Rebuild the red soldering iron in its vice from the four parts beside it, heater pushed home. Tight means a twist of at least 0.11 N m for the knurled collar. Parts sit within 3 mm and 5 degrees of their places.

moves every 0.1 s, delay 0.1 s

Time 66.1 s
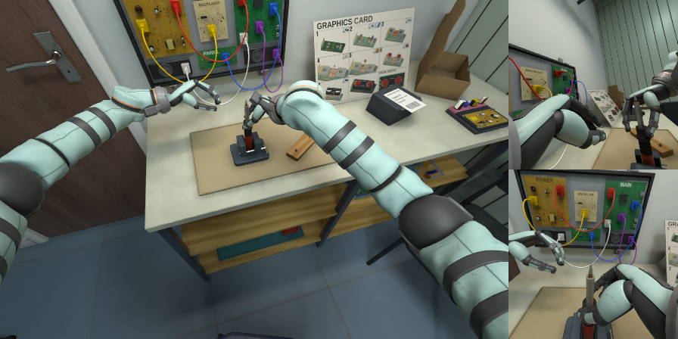C553 R490596363434574507510500599016t512518605i513557605m505536562e566582282 L470590372582557493457553427007t513470605i518451606m504451606e403567290

R499498477t501505500
R504498484t500501500
R508498498
R511498501t499499500
R513498498t499499500i499496499
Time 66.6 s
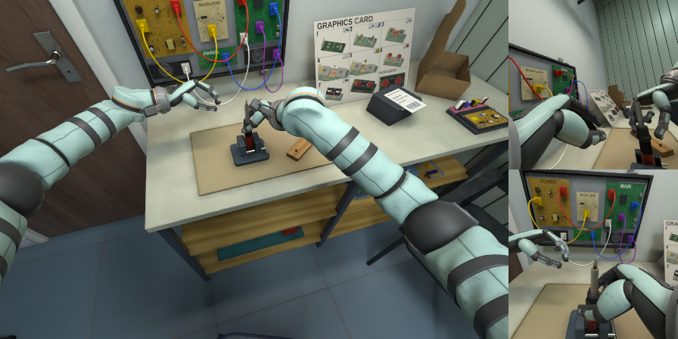C553 R491596359434574507510500599014t513522605i513561606m505536562e569584281 L470590372582557493457553427007t513470605i518451606m504451606e403567290

R511498494i500495499
R509498493i500494499
R506498507i501493499
R503499521
R498499514i500499500
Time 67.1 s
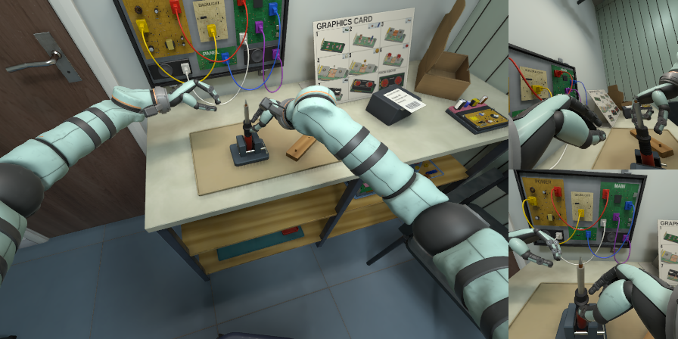C553 R495596361434574507510500599012t513521605i513556605m505536562e571584280 L469589372582557493457553427007t513470605i518451606m504451606e403567290

R494498500i500502500
R491498496
R489498498t502502500i500502500
R490498503
R493499505500500501500t503503499
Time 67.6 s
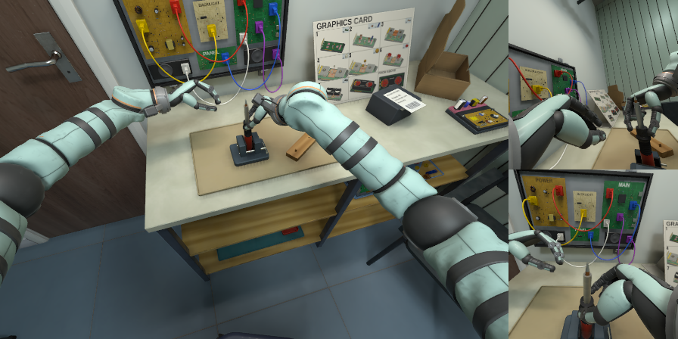C553 R491596363434574507510500599016t511518605i513557605m505536563e567582282 L470590372582557493457553427007t513470605i518451606m504451606e403567290

R498500497501500508500t502505499
R504500489502500515500
R508500489502500518500
R508501494502500518500t499500500
R506501498502500518500t499499500
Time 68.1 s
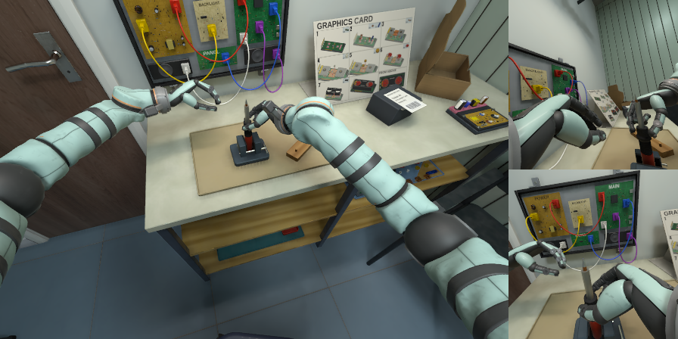C553 R491597361419558508510500599012t514522604i513558605m505536563e569588278 L470590372582557493457553427007t513470605i518451606m504451606e403567290

R503501499502500517500
R502500499501500511500
R501499498
hold
hold
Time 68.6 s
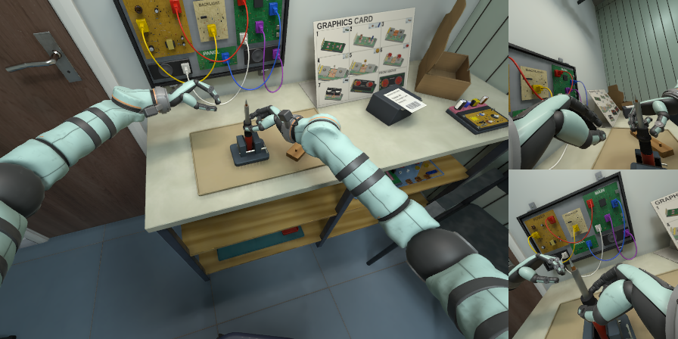C553 R492597361409541509510500599013t513521604i513558605m505536563e571594273 L470590372582557493457553427007t513470605i518451606m504451606e403567290

Rt500502500i500499500
Rt500504500i500496500
hold
R501498498t500504500i500496500
Ri500501500
Rt500503499i501495499
Rt501513496i502484495m500500498
Rt502523490i504474489m500500497
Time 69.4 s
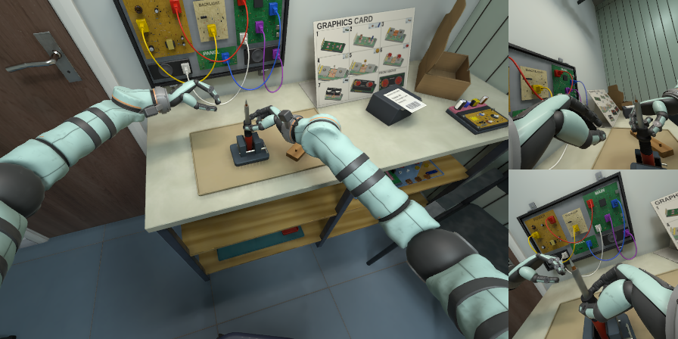C553 R492597360409541509510500599008t513525604i513556605m505536563e571594273 L470590372582557493457553427007t513470605i518451606m504451606e403567290

R500498498500501500500t503526489i505472487
R500498497500507500500m500500497
R500499496501514500500
R500499496501517500500t503526488m500500497e478520485
R500498496500518500500e477516487
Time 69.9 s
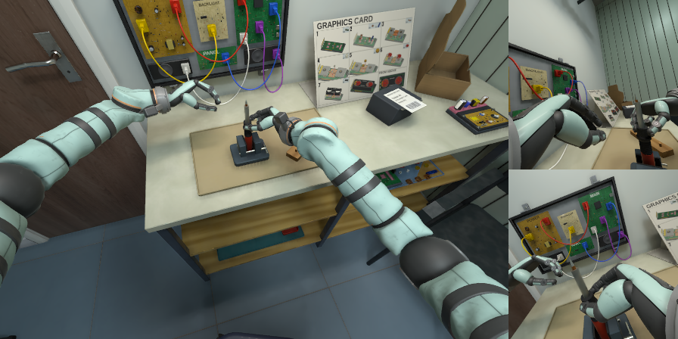C553 R492597360410541516517500598005t513527604i513553605m505536559e568599270 L470590372582557493457553427007t513470605i518451606m504451606e403567290

R500498496500518500500e478513489
R500499497500518500500m500500497e478510491
R500499497500518500500e478508492
R500498497500518500500e479505494
R499498497500518500500e480502496
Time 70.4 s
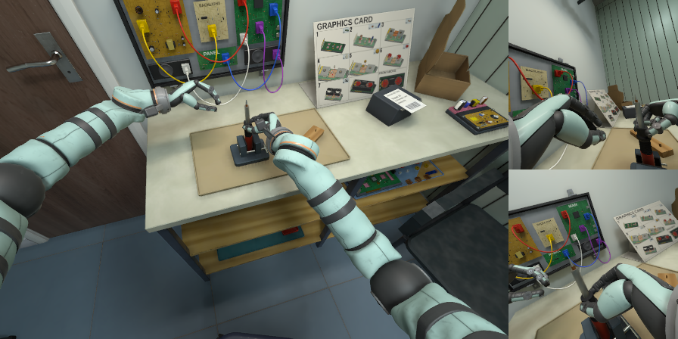C553 R492597360422541547552500586005t513527604i513553605m505537555e556606264 L470590372582557493457553427007t513470605i518451606m504451606e403567290

R499498497500518500500m500501499e480500498
R500498497500517500500e481498499
R500498498500516500500e482496501
R500498498501510500500
hold
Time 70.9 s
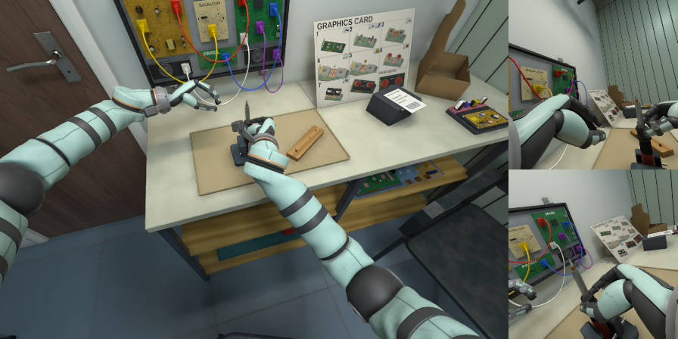C553 R492597360440541568575500566006t513527604i513553605m505537553e546606262 L470590372582557493457553427007t513470605i518451606m504451606e403567290

hold
hold
R502498499500494500500t502520492i504480492
R502497500500488500500t500507498i501493498
R503497500500485501500t500499500i499500500e531494511
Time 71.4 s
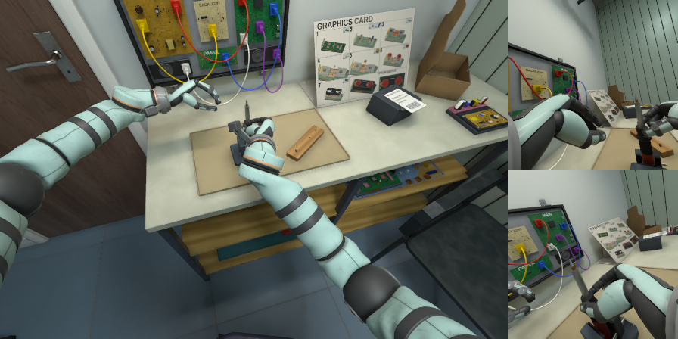C553 R492597360441541570576499565006t513527604i514553605m505537553e547606262 L470590372582557493457553427007t513470605i518451606m504451606e403567290

R502497500500483501500t500499500i498501500e541487517
R502499501500481500500t500499500i499501500
R502499501500480500500t500498500i500502500
R502498500500481500500t500496500i500504500
R502498500500481500500
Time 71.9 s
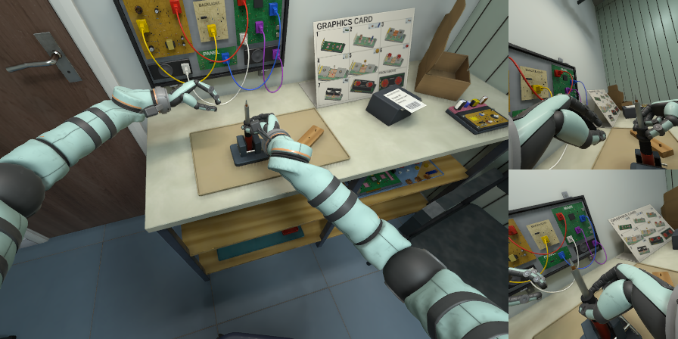C553 R492597360422541547552500585010t513524604i513556605m505537553e564601269 L470590372582557493457553427007t513470605i518451606m503451606e403567290

R502498501500481500500t500497500i500501500m500499503
R502498501500481500500t500498500m500500505
R501498501499480500500m500500505
R502497501499482500500i500501500m500500505
R504497501500490500500m500500502
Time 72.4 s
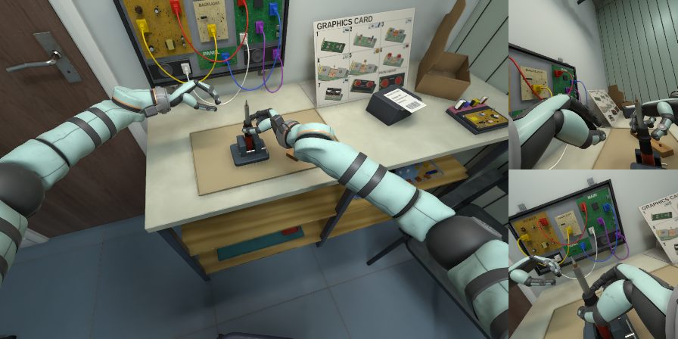C553 R491598360411541520522500598015t513520604i513558605m505537557e578585277 L470590372582557493457553427007t513470605i518451606m503451606e403567290

R503497500m500500502
R501497498500499500500m500500502
hold
hold
Rm500500501
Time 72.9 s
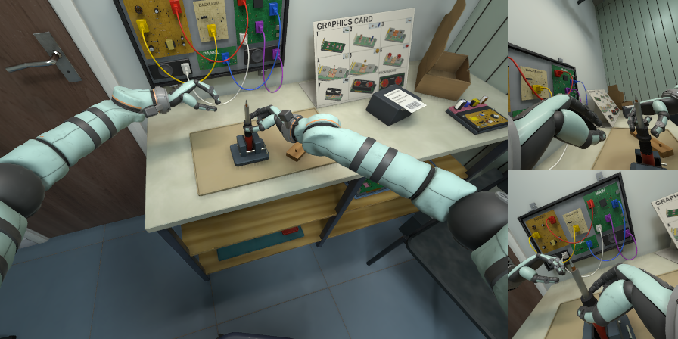C553 R492597361409541509509500600016t513520604i513560605m505537562e582577281 L470590372582557493457553427007t513470605i518451606m504451606e403567290

hold
Rt500504500i500495500
R500499498
Ri500495500
Rt500503501i500494500
Rt500503501i500499500
Rt500504500
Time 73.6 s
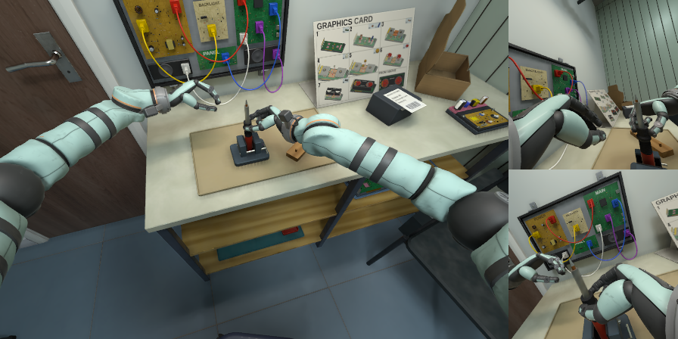C553 R492597361409541509509500600010t513523604i513555606m505537562e582577281 L470590372582557493457553427007t513470605i518451606m504451606e403567290

Rt500506498i501491497
Rt502519493i504477492m500500498
Rt503530485i506466483m500500497
Rt504534482i505464479
R500497496500503500500m500500497
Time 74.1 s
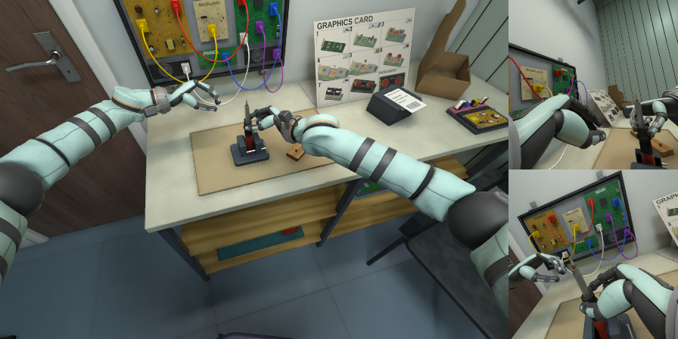C553 R492597360409541508509500600004t513527604i517552606m505537560e582577280 L470590372582557493457553427007t513470605i518451606m504451606e403567289

R501498496500511500500t505532483
R502499496500516500500i506466480m500500497
R502499496501518500500
R503499497501515500500
Rt506531483m500500498
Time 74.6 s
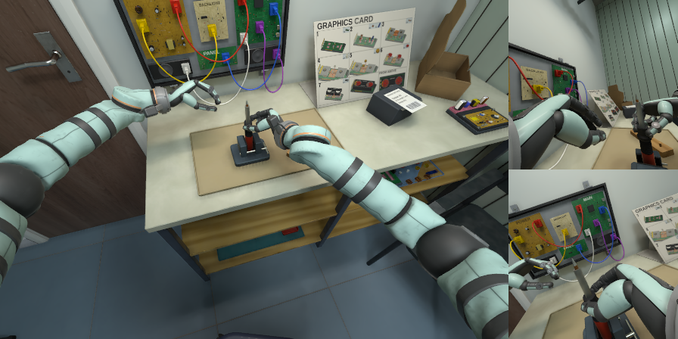C553 R491597360413541526529500596004t512528604i514552605m506537557e575592274 L470590372582557493457553427007t513470605i518451606m504451606e403567289

hold
R503498498500501501500
Rm500500498
hold
R502498498500504500500
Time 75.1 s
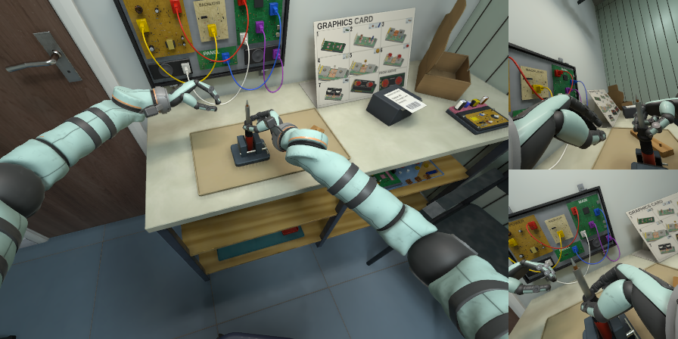C553 R492597360414541532535500594004t512528604i514552605m506537554e572595272 L470590372582557493457553427007t513470605i518451606m504451606e403567290

R502499497500511500500
R502499496500516500500
R502498497500518500500e473514490
R501498497500519500500e476508494
R501499496500519500500
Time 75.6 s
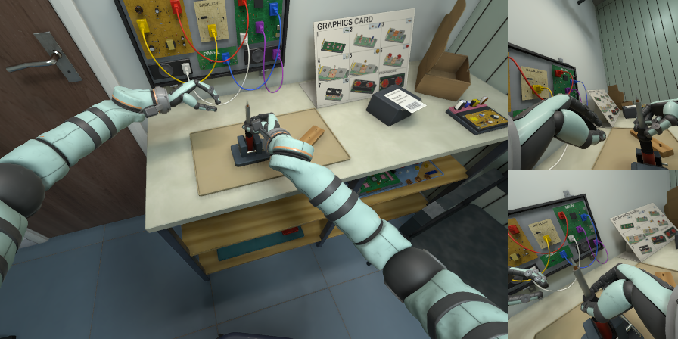C553 R492597360424541551556500583004t512528603i514552605m506537553e563602268 L470590372582557493457553427007t513470605i518451606m504451606e403567290

R501499496500518500500t507532483m500501499e472506494
R501498496500518500500e472503495
R501498497501515500500
hold
hold
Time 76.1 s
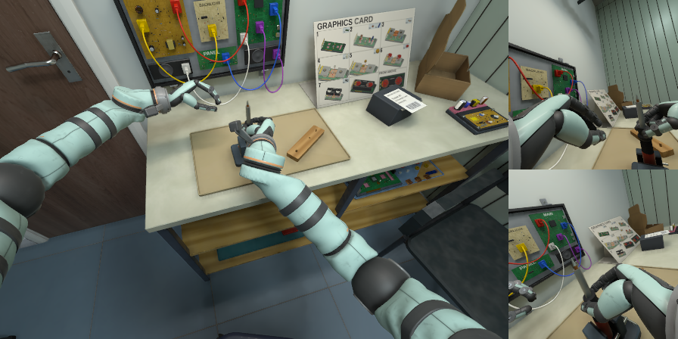C553 R492597360442540571577500563004t512528603i514552605m506538552e549604265 L470590372582557493457553427007t513470605i518451606m504451606e403567290

Rt505531483i506470482
Rt503527485i504481489
R505498498
Rt501514494i502490495
R504498498t500499500i500499499
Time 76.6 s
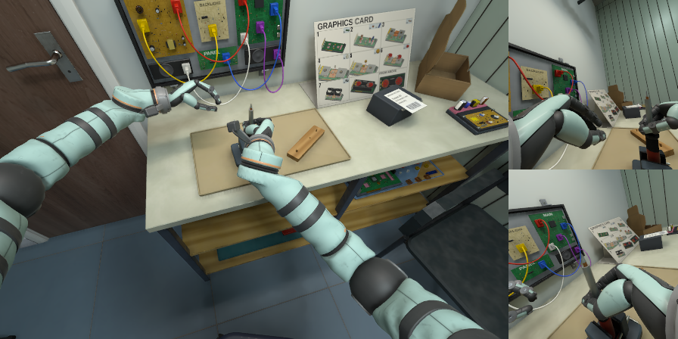C553 R491597360443540571578500563000t516535602i515540602m506538552e548604265 L470590372582557493457553427007t513470605i518451606m504451606e404567290

R503498499t500499500i500500499
R502498499t500499500i500500499
R502498499t500500499i500500499
Rt500499499i500501499
R502497498t499493501i500509502m500499504
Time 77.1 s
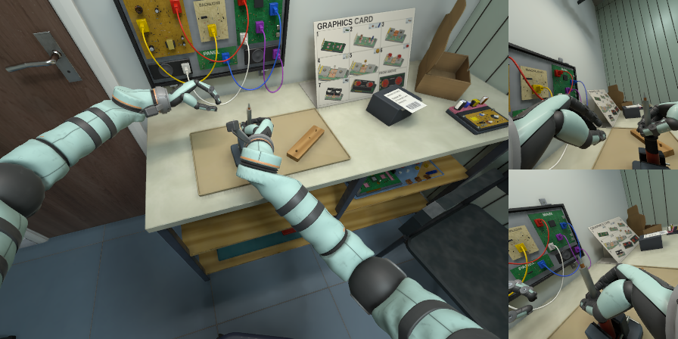C553 R491597361443541571578500563000t516529602i514543602m506538552e548604265 L470590372582557493457553427007t513470605i518451606m504451606e403567290

Rt498490502i499514503m500499503
Rt497489502i499515503m500499506
R501498498t498495501i499511501m500500505
Ri499503500m500500505
Ri499499500m500500504
